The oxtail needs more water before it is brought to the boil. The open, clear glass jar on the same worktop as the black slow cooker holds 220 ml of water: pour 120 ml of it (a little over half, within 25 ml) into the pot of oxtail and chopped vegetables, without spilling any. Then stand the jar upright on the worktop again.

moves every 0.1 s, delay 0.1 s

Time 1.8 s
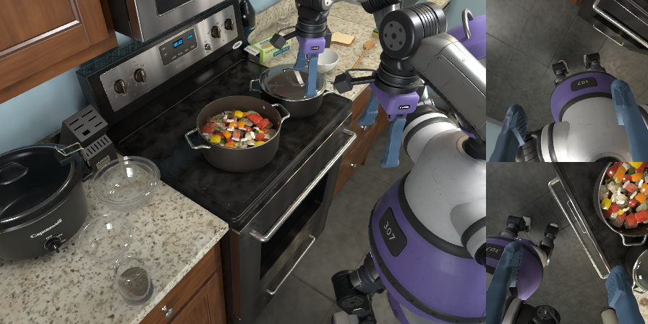C546 R537636454500600500487500599100e589602511 L561622383500600500486500599100e601593318

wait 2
R501499501
R502498504500501501500
R502498507500502502500
R503497509500502502500
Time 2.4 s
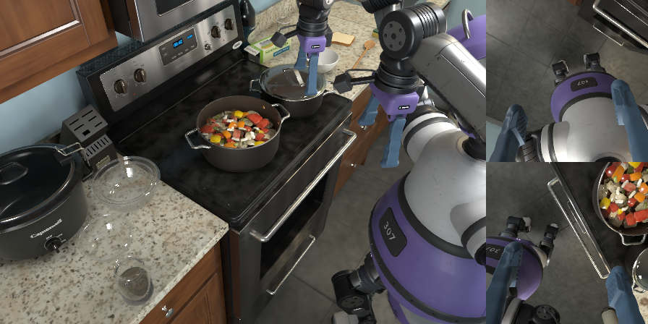C546 R537635455499600500487500599100e590603511 L561622383500600500486500599100e601593318

R505496511500503503500e512501506
R506495514500504503500e516501507
R507494516500504504500e516502509
R508494518500504504500e517504511
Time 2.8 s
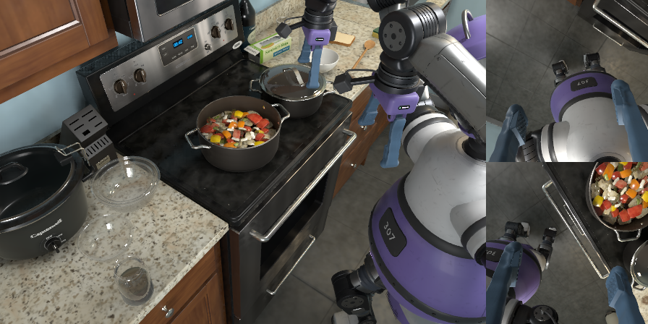C546 R540633460494600500492500600100e595603514 L561622383500600500486500599100e601593318

R509495519500505504500e519506513
R511495521499505505500e521508514
R512495522499505505500e523510515
R513496523499506506500e523511515
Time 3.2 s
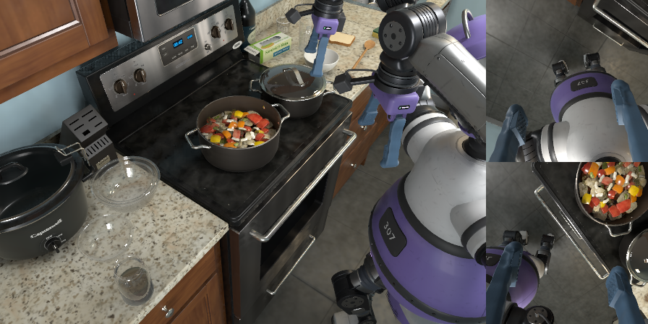C546 R544631469487599499500501600100e603606520 L561622383500600500486500599100e601593318

R514498523499506506500e523514516
R515499523498505506500e523517516
R515500522498505505500e522519516
R515502521498505506500e520521516
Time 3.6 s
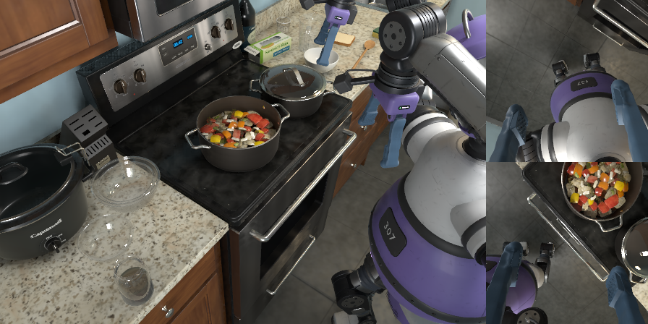C546 R550630480478597497508505600100e613613528 L561622383500600500486500599100e601593318

R515504520497504506500e519524517
R514506519497504506500e517527516
R513508517497503506500e514528515
R512509514497502506500e512529514
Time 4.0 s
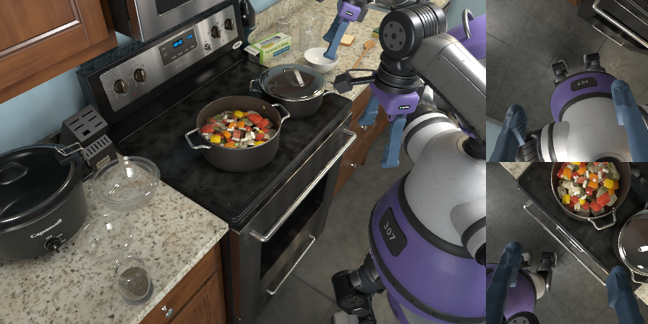C546 R556633488468595494513511599100e622624536 L561622383500600500486500599100e601593318

R511510511497501506500e508531514
R510511508497500506500e504532513
R507511505497500507500e500532512
R505511502498499507500e496530510
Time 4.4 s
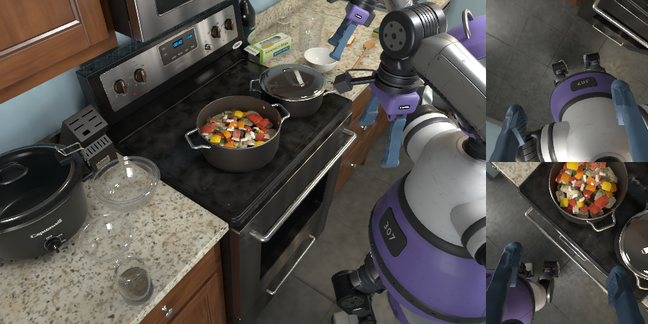C546 R561637493458590489513518598100e625638542 L561622383500600500486500599100e601593318

R504510499499498507500e492527508
R503509496499497507500e488526507
R501508493500496508500e484526507
R499507490500496509500e482523505
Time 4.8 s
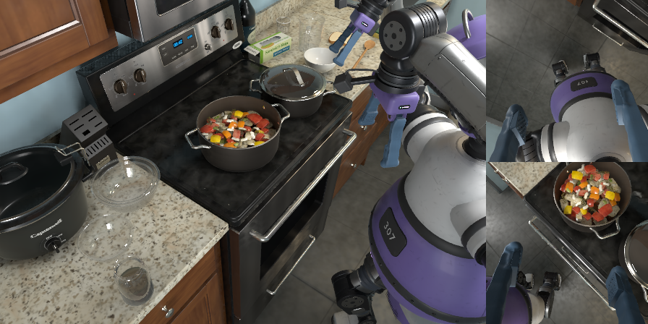C546 R562641492448584485507522597100e621652546 L561622383500600500486500599100e601593318

R497506487500495508500e478518503
R493505483500494508500e473515502
R488503478499493508500e468510501
R484502472498492507500
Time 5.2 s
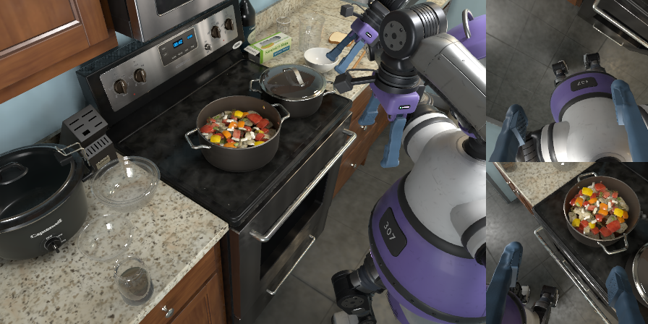C546 R560644485439577480496522597100e611660548 L561622383500600500486500599100e601593318

R481501465497491505500e461502494
R480500461496490503500e461497492
R481499458496490502500e466491491
R484500458497490502500e469488489
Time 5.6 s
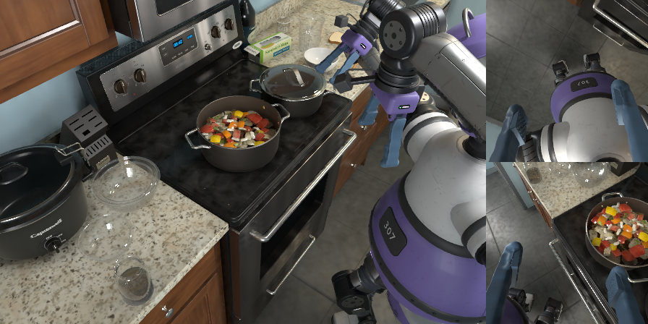C546 R552644470438571468481526595100e594661545 L561622383500600500486500599100e601592318

R487501458498491502500e472486489
R489503460499492501500e476483488
R491504461500492501500e479482488
R493504463501492501500e481481487
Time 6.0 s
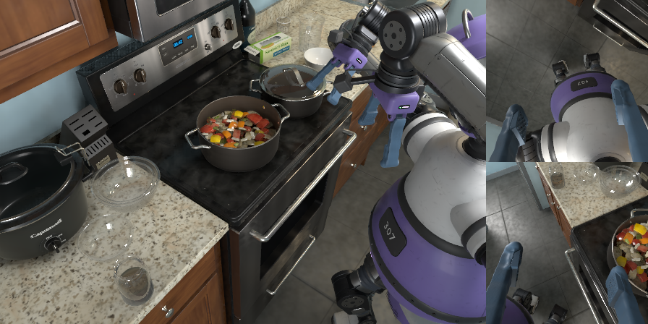C546 R546645449442570458467527590100e578652538 L561622383500600500486500599100e601593318

R495505466502493501500e484479487
R496506469502495502500e487479487
R497508471502495502500e489480486
R498508474503496501500e491480488
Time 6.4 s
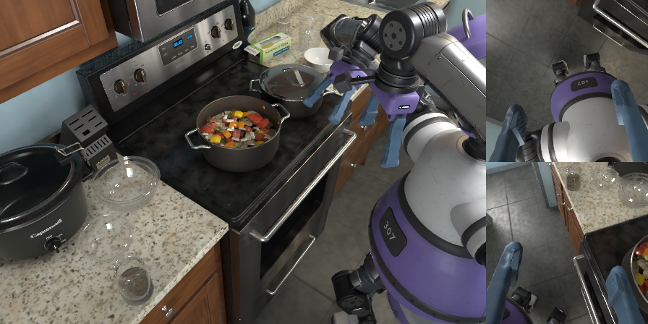C546 R545648436444570456459523588100e573645533 L561622383500600500486500599100e601592318

R498508478503497501500e494480488
R498508481503497502500e496482489
R499509484503497501500e497484490
R499508486503498501500e497484490
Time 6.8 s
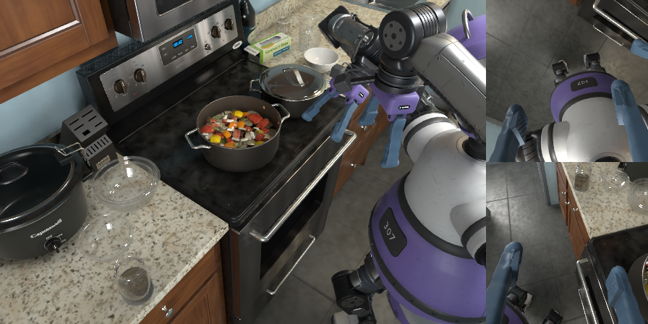C546 R544652426444571457454517587100e570636527 L561622383500600500486500599100e601593318

R499507489503499501500e498486491
R499507491503499501500e500488492
R499506493502499501500e501490494
R499504494502499501500e500491495
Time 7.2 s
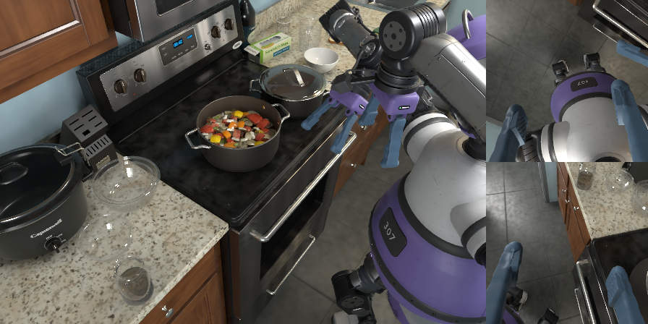C546 R544655422444573460453512587100e569629523 L561622383500600500486500599100e601593318

R499503496e500494496
R500503498501500501500e500496497
R500501499e500498499
hold
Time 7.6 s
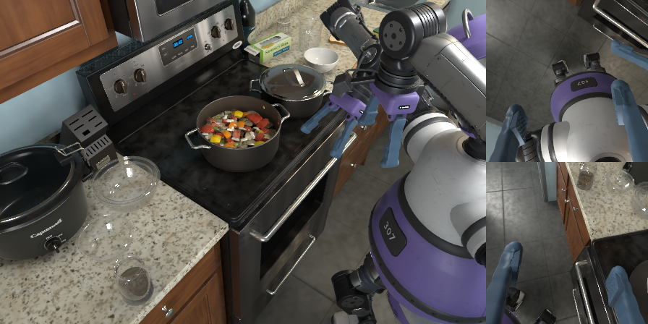C546 R544656420443572461452510587100e569626521 L561622383500600500486500599100e601592318

hold
R497502499
R494504497
R488508494500500501500
R483511492500500502500
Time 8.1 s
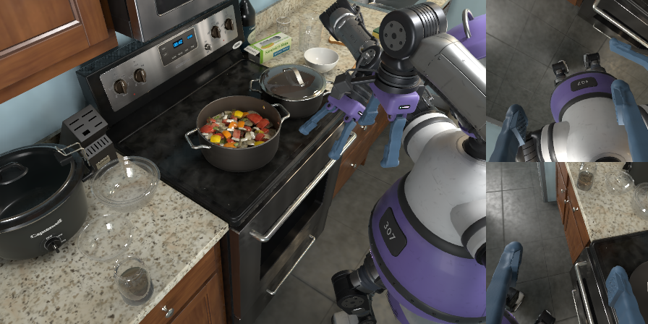C546 R542657419443572461452510587100e568627521 L561622383500600500486500599100e601592318

R476515490499500502500
R470519487499500503500
R465523484499500504500e481507485
R461525482499500504500e480507483
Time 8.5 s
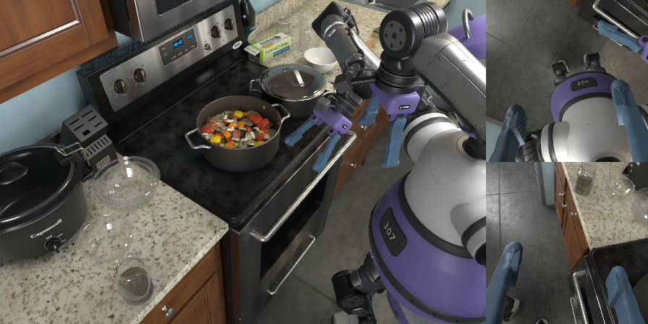C546 R532664415441570460452509587100e562629517 L561622383500600500486500599100e601592318

R459526481499500504500e478510481
R458526481499501505500e477513480
R458527481499501505500e477515478
R458527481499500505500e479516479
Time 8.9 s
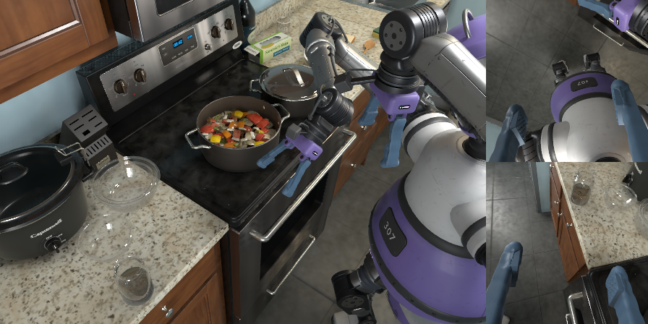C546 R514675406437566460452507587100e552633508 L561622383500600500486500599100e601593318

R458526481499500505500e480517479
R458526482499500505500e481519478
R458527481499500505500e482519478
R458527481499500504500
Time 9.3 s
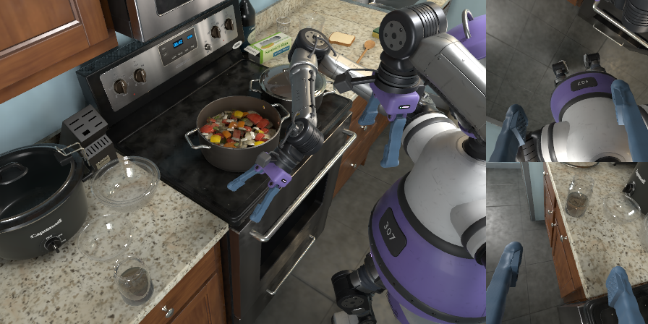C546 R496687397432562459451504587100e544641498 L561622383500600500486500599100e601593318

R457526481499501504500
R457527481499501505500
R458527481499500505500e487523472
R460525482499500505500e490520473
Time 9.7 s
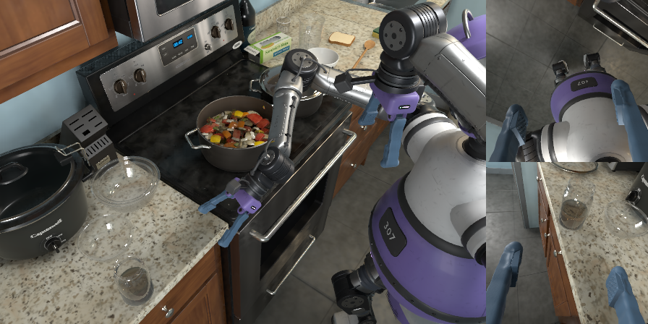C546 R477699388429557459452502588100e536651487 L561622383500600500486500599100e601593318

R463522484499500504500e492520474
R468520486499500503500e494521477
R474516489499500503500e495518479
R480512491499501503500e497513482
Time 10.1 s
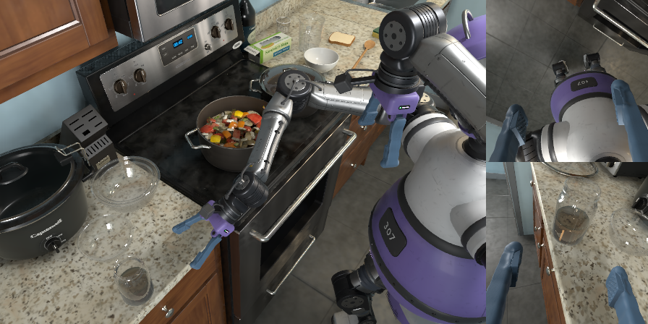C546 R461709381426553458451500587100e533659475 L561622383500600500486500599100e601593318

R486508494
R492504496499500501500
R496501499
hold
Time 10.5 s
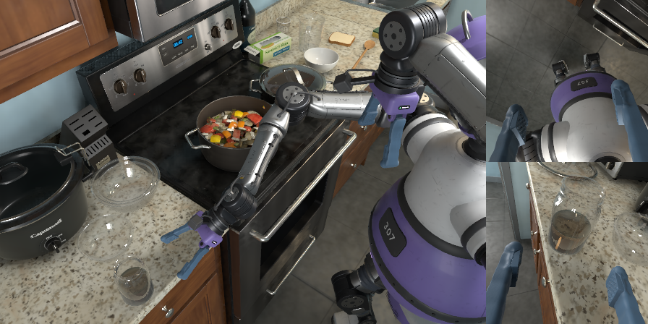C546 R455714378424550458452500588100e532664469 L561622383500600500486500599100e601593318

hold
hold
R497501499
R494502497500500501500
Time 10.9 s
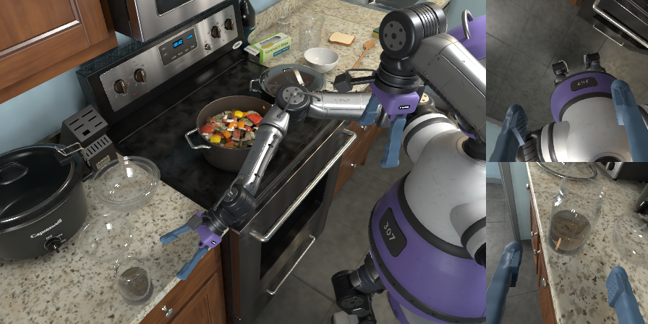C546 R454714378424550458452500588100e532664469 L561622383500600500486500599100e601593318

R488504494498500504500
R482504492496500507500
R476505489495500509500
R471504486495500510500
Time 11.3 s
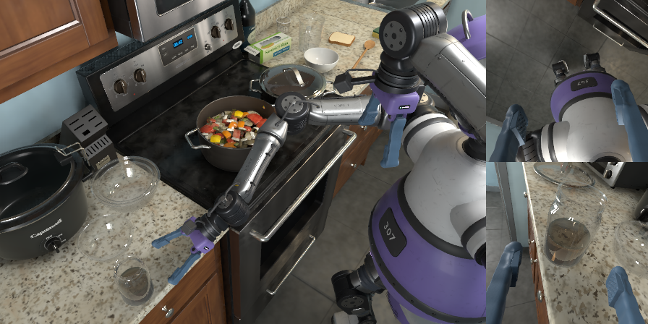C546 R448715375421543456452500588100e532669465 L561622383500600500486500599100e601593318

R472505485497500507500e504517468
R474504486
R478501489
R484501492
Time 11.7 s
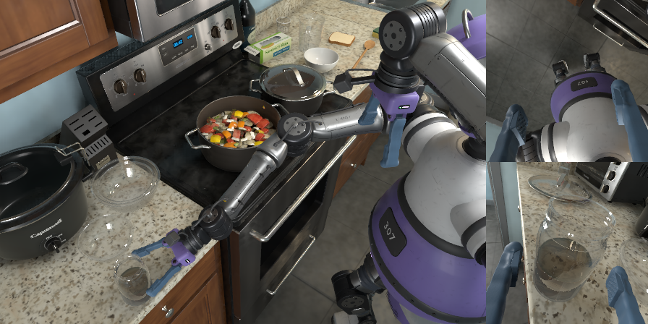C546 R436717368418535455452500587100e534676452 L561622383500600500486500599100e601592318

R488500494
R491500495
R494500496
R495499497
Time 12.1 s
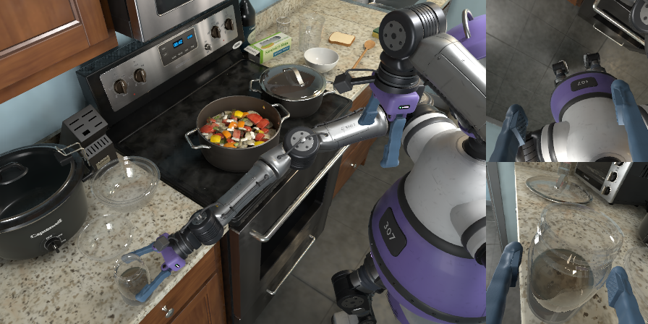C546 R431717365418535455452500587100e537678440 L561622383500600500486500599100e601593318

hold
hold
hold
R499500500499500500460
